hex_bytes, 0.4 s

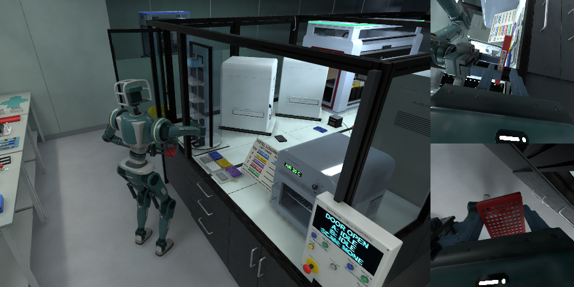R -381 1148 2006, 0 100 0, 98 0 -20, 83. L -461 1156 1996, 98 -1 -20, 1 100 0, 34. Base. Camera 1254, 0 48 88, 100 0 0

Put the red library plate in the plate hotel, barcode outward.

8008008008008008005598017F69DA8007E4801B04800800800
